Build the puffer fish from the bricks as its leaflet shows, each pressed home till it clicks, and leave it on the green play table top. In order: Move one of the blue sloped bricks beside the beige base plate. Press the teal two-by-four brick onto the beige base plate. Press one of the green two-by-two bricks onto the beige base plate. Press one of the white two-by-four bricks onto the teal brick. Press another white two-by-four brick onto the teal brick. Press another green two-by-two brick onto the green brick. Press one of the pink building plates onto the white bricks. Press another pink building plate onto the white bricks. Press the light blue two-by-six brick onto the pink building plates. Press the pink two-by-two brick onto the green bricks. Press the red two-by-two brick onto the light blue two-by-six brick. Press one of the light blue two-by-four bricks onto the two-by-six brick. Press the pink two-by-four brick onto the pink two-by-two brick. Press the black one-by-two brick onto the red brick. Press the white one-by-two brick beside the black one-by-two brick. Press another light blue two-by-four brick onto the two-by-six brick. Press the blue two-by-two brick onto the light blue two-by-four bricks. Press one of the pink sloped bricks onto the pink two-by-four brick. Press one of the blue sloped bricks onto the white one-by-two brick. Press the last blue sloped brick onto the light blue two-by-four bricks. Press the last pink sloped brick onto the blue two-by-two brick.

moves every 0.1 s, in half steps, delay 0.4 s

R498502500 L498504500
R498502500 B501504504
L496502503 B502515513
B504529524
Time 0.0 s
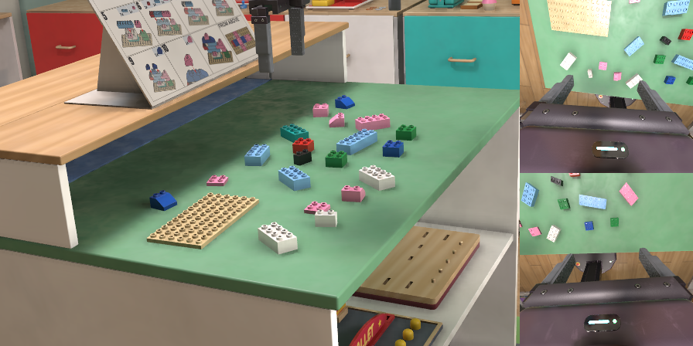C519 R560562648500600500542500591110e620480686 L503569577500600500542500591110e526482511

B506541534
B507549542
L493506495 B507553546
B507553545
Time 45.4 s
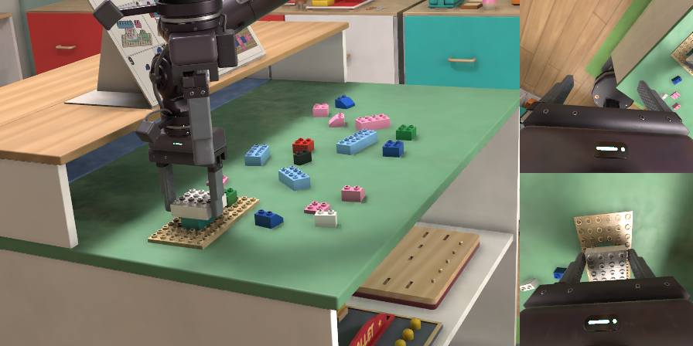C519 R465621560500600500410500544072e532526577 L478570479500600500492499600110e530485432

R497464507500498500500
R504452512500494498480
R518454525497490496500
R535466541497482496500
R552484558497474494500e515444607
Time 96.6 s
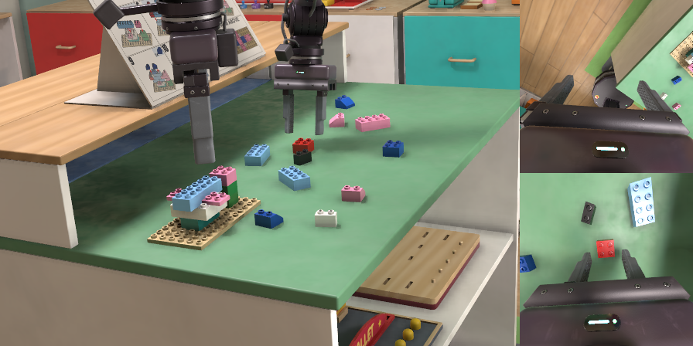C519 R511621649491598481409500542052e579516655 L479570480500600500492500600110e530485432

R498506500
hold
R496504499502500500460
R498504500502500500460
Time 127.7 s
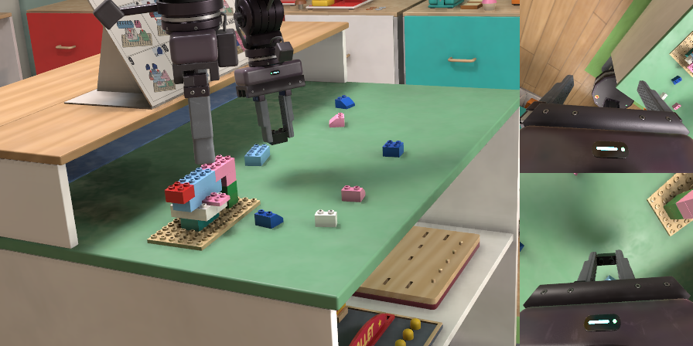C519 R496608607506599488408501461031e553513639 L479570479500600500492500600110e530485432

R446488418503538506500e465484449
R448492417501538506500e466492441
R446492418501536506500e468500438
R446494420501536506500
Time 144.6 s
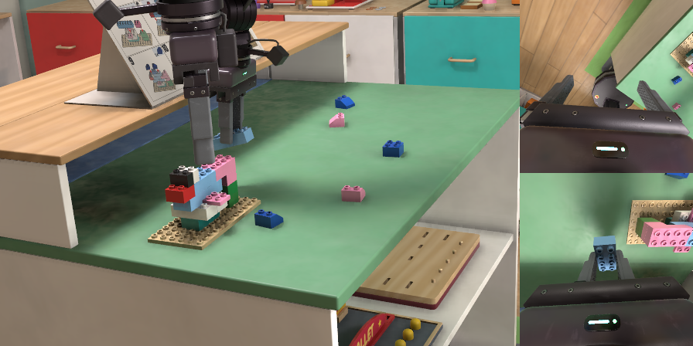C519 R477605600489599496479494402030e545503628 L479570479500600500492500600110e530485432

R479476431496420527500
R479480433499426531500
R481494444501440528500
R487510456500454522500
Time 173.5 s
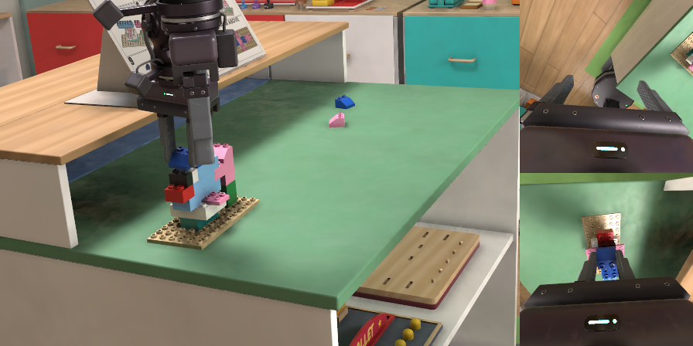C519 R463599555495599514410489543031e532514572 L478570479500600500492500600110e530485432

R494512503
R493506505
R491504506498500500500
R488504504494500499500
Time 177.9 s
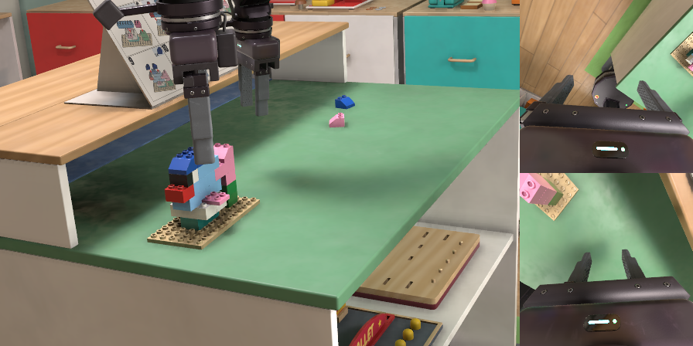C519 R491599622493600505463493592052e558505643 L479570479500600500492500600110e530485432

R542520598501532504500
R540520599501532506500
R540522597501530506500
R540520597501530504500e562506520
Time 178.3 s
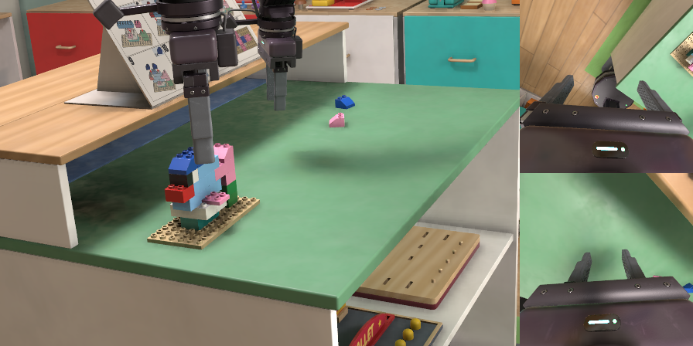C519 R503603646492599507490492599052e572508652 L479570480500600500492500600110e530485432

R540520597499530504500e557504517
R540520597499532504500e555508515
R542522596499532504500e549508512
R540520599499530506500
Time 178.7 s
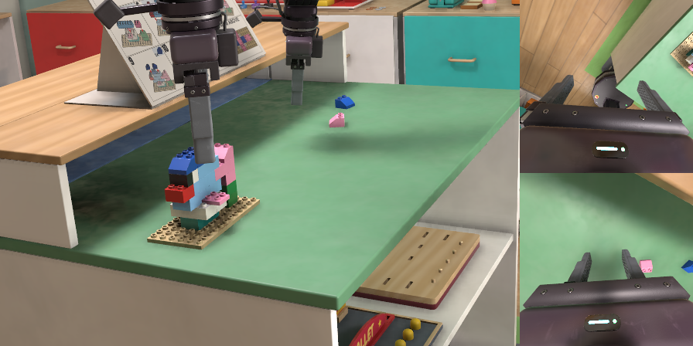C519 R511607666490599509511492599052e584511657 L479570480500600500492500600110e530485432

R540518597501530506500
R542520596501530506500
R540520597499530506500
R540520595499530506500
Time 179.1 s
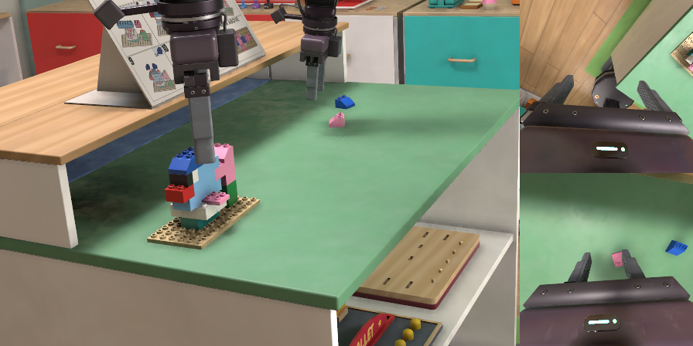C519 R521611688488599510535495594052e591513659 L479570480500600500492500600110e530485432

R537522589499528506500
R530524572499522504500
R521526555501516504500
R509522533500510502500
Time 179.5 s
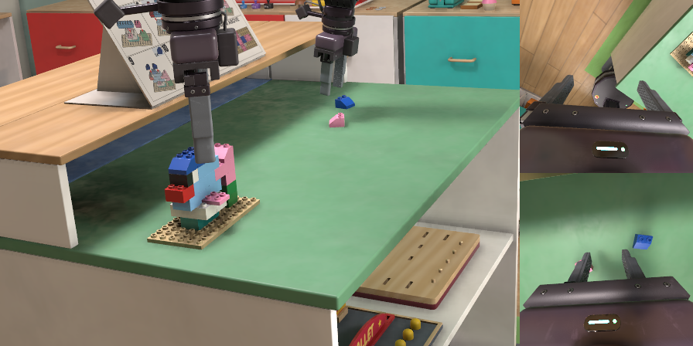C519 R532615712486598513558498581052e592517659 L479570480500600500492500600110e530485432

R503516516
R499510504
hold
hold
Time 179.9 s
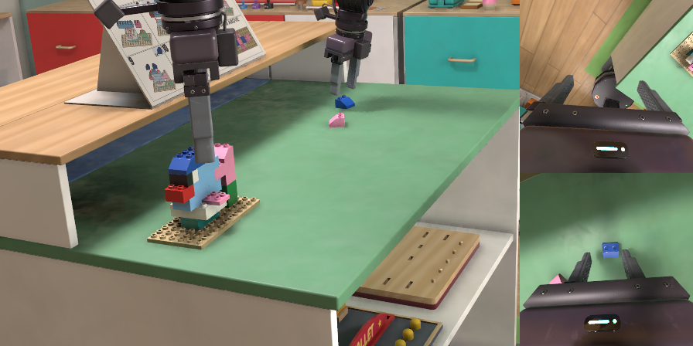C519 R537620722485598513566500575052e587522657 L479570480500600500492500600110e530485432

hold
R496518503
R496532503
R498532500
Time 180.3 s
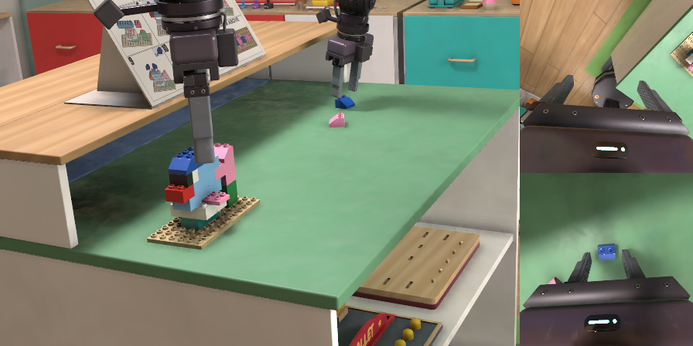C519 R537621722485598513566500575052e586522657 L479570480500600500492500600110e530485432

R498522500
R498512500
hold
R496502503
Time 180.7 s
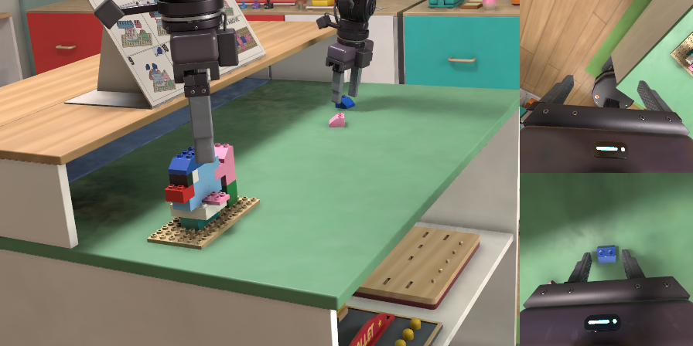C519 R537626722485598513566500575052e584525656 L478570480500600500492500600110e530485432

R496502503500500500460
R496504501500500500460
R496502501500500500460
hold
R498502502
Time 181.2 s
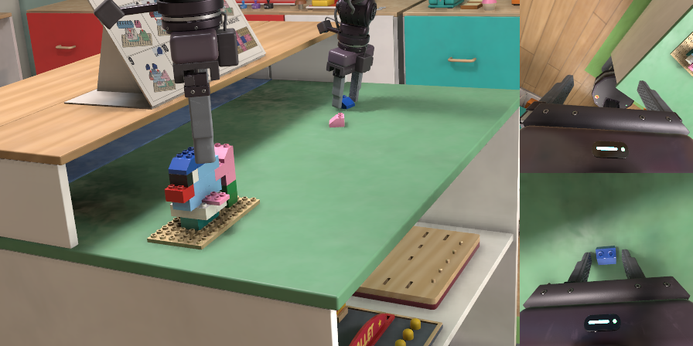C519 R537627722485598513566500575052e583526656 L479570480500600500492500600110e530485432

R498504502500500500460
R498504500500500500469
hold
R496502501
R496494501e517478507
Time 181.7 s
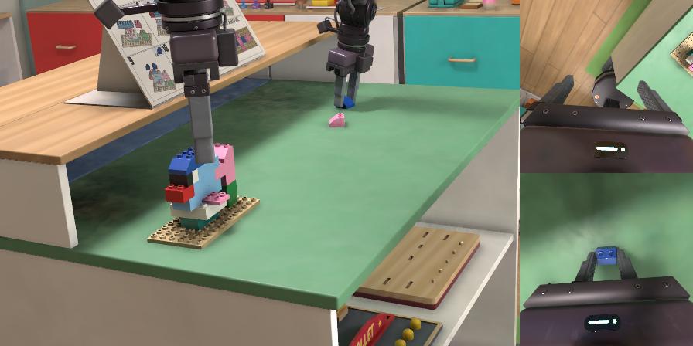C519 R537627722484598513566500575031e583526656 L479570480500600500492500600110e530485432

R493482497502498498500
R489472482500492498500
R482466462498486498500
R470468440497480496500
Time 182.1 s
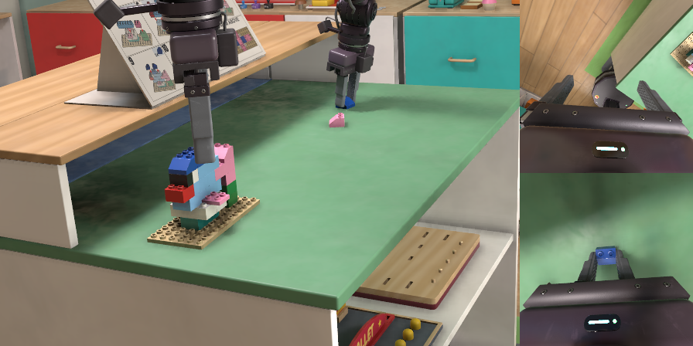C519 R537626722484598513566500575030e584525656 L479570480500600500492500600110e530485432

R461474419497472494500
R455478408497468492500
R454482402495466495500
R451484399495464495500
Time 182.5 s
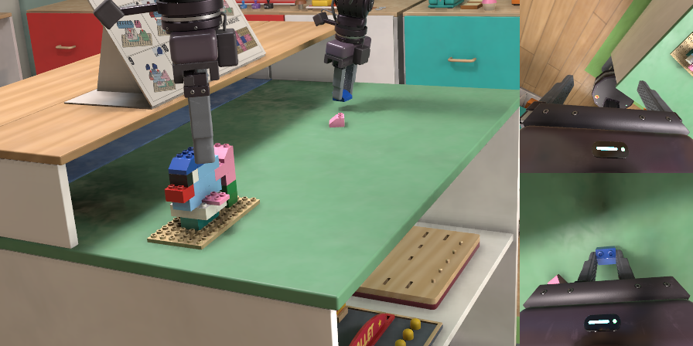C519 R534619716484598512560500580030e589518658 L479570480500600500492500600110e530485432

R453484400495466495500e502484500
R451484401495466497500e496482499
R451486399494464499500e491486495
R453486398494464499500
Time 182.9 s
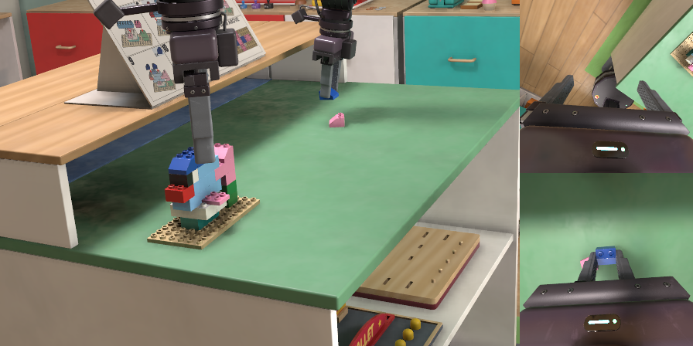C519 R525614695486599506538500592030e591515659 L478570480500600500492500600110e530485432

R453484398496466499500
R451484401496466499500
R451484401494464499500
R453484400494464499500e467484487
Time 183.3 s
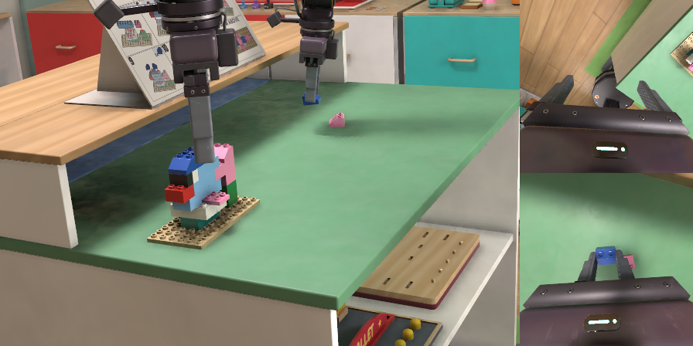C519 R514610673488599499512503599030e586512657 L479570480500600500492500600110e530485432

R453484398494466501500e465480483
R451484399494466501500e463484482
R453484400494464501500
R453486400494464503500
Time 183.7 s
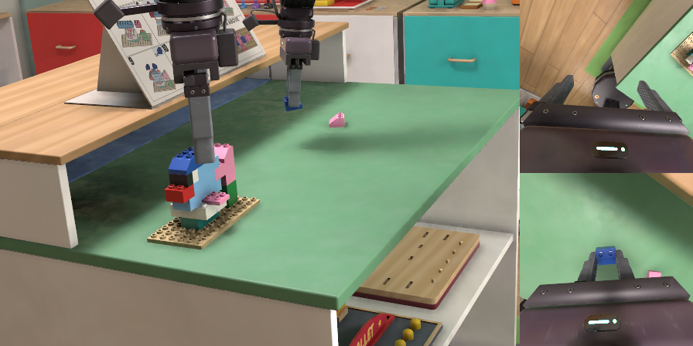C519 R504606650490599492484507599030e576510654 L479570480500600500492500600110e530485432

R451486401495466505500
R451484401493466505500
R454484402492466503500
R453484400493466505500e454482457
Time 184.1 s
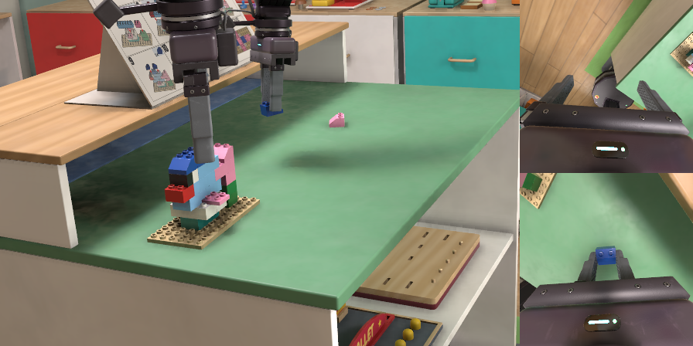C519 R494602627492599485458510590030e565508648 L479570480500600500492500600110e530485432

R451484401493464507500e456486454
R452484402493466507500e457490450
R454488402493468507500
R457494412493470507500
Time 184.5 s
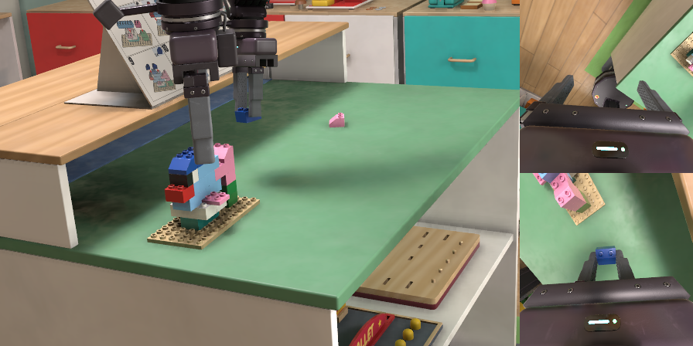C519 R484597605493597478435513575030e553506638 L479570480500600500492500600110e530485432

R463502423495474507500
R473516446497480505500
R480526467496488503500
R488526486
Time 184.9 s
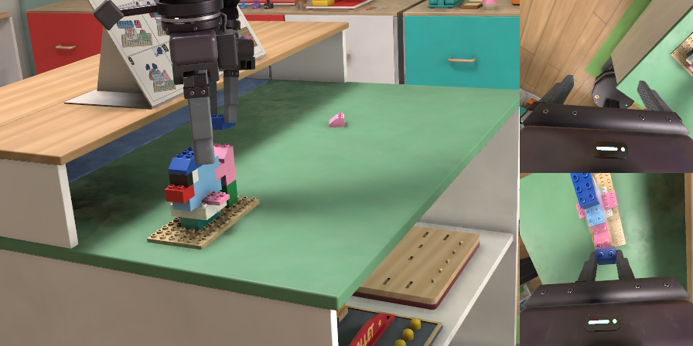C519 R474594583495596472417512555030e542505625 L478570479500600500492500600110e530485432

R496522499
R497514505
hold
hold
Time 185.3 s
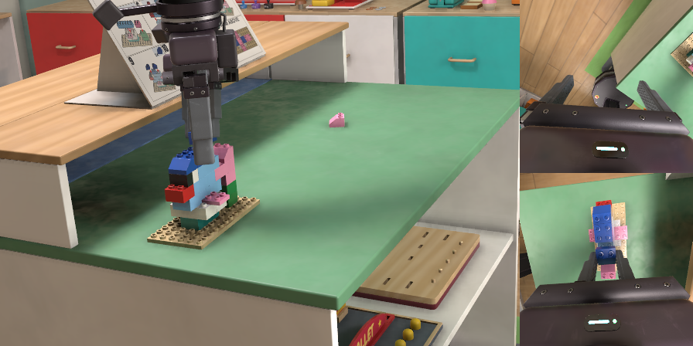C519 R469597571496595468410511543030e538509617 L478570479500600500492500600110e530485432

R498504500
hold
R498506500
R500506500
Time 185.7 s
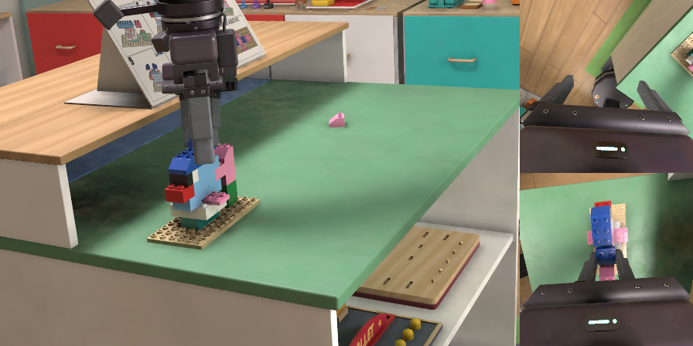C519 R469599572495595468411510544030e538509617 L479570479500600500492500600110e530485432

R500508500
R498510500
R496510499
R495506497
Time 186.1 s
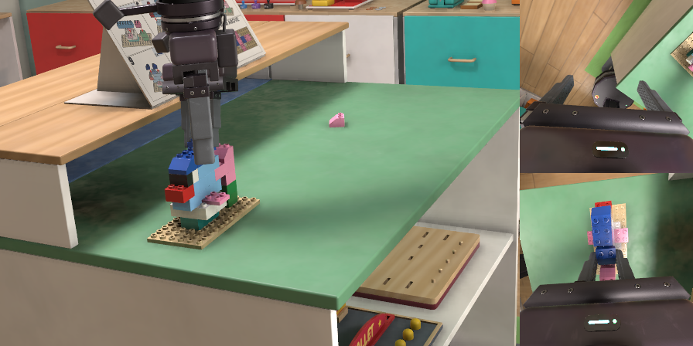C519 R469599571495595468411510544030e538509617 L478570479500600500492500600110e530485432

R499506496502500502500
R502506498504500501500
R500508498506500501500
R498508498511500502500
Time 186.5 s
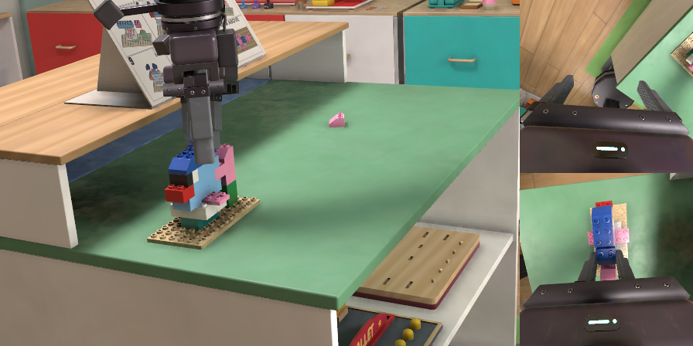C519 R469600571495595469411510544030e538510617 L479570479500600500492500600110e530485432

R498510500515498506500
R498512500517498505500
R498518500511500502500
R498524502
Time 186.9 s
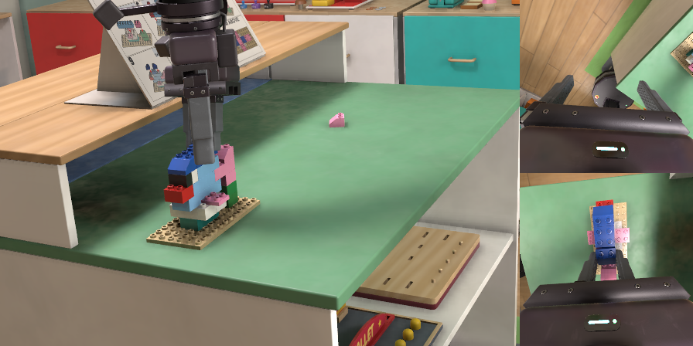C519 R470600570493596474411506544030e538509616 L479570479500600500492500600110e530485432

R498524502
hold
hold
R498514502500498500510
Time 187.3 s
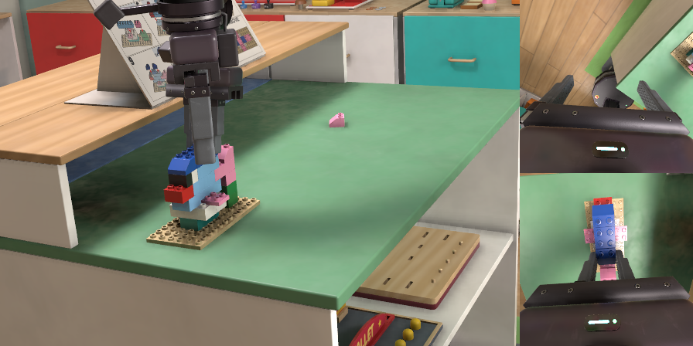C519 R470601570491598481411500545030e537508615 L479570479500600501492499600110e530485432

R498506502
hold
R498504502
hold
R496500501
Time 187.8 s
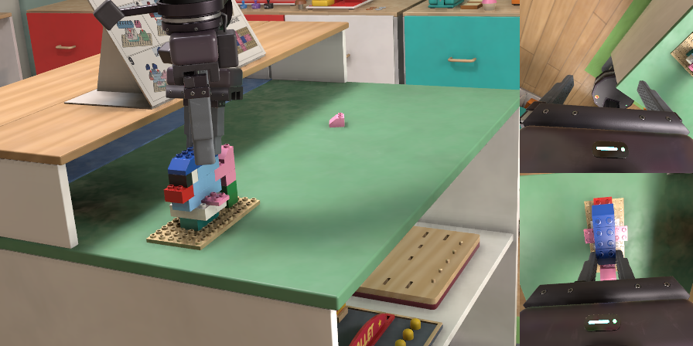C519 R470601570491598481410500544030e537508615 L478570479500600500492500600110e530485432

R496492501
R496482503e508476511
R502472510500502498500
R507466521500506498511
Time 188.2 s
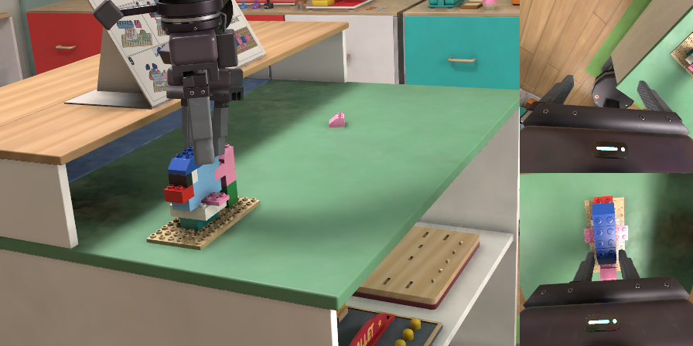C519 R470601570491598481410500544040e537508615 L478570479500600500492500600110e530485432

R517474540501512496500
R526488561501516496500
R535506577501522494500
R541518589501526494500
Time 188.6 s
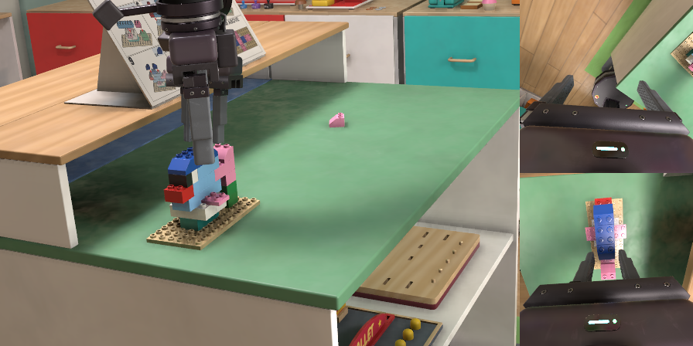C519 R471593573491598482412500547040e539504617 L478570479500600501492499600110e530485432

R543524592503526493500e549496563
R543526592503526493500
R543526592501526494500
R543526592501526492500
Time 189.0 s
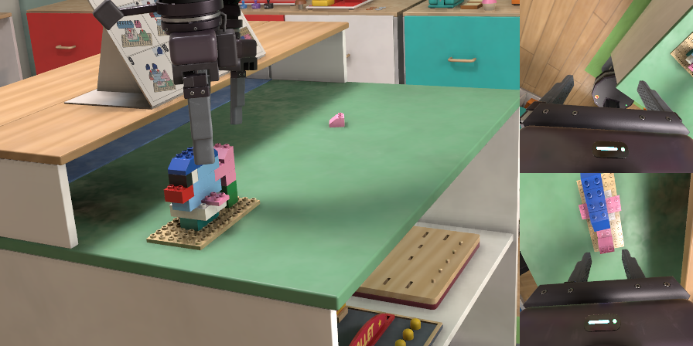C519 R480595591492599485421503562051e546503630 L478570479500600500492500600110e530485432

R543524592503526493500
R543524592503526493500
R543526592503528493500e557500539
R543526590503528495500
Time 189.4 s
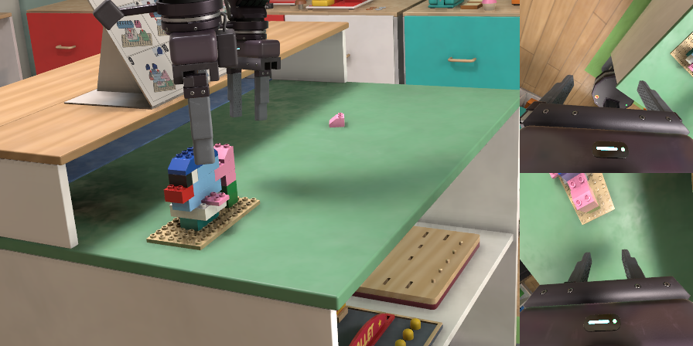C519 R489599609494599487434506575051e557505641 L479570479500600500492500600110e530485432

R543524590503526495500
R543524592503526495500
R543524592503526495500
R543524592505528495500
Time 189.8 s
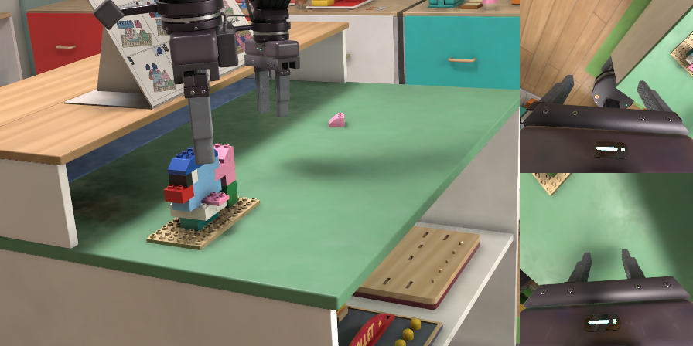C519 R500604629495599490452506587051e568507649 L479570480500600500492500600110e530485432

R543526590505528495500e543504517
R543526590503526495500
R541522591504526497500
R543524592506528497500
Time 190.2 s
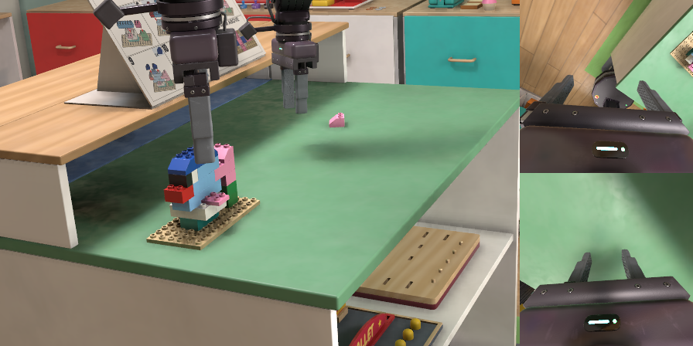C519 R510608650497600494471505596051e577510654 L479570480500600500492500600110e530485432

R543524588506526497500
R540526583504524497500
R531528568504520497500
R522528549504516497500
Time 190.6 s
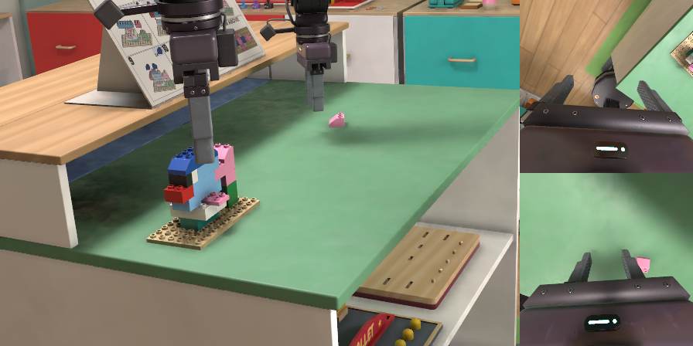C519 R520613671498600497492503600051e584512657 L479570480500600500492500600110e530485432

R511522529
R502516514502504500500
R499510504
R498506500500500500500
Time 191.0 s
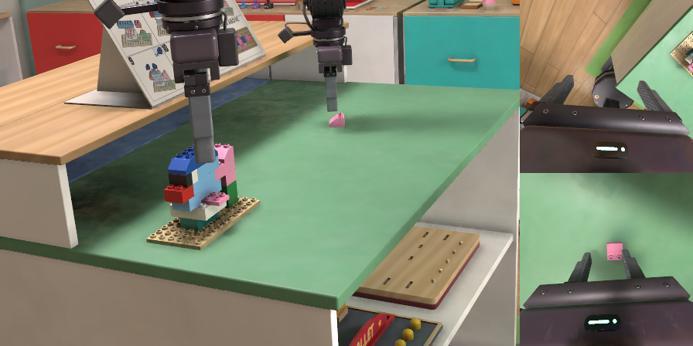C519 R528619686500600500508500600051e585515657 L479570480500600500492500600110e530485432

hold
hold
hold
hold
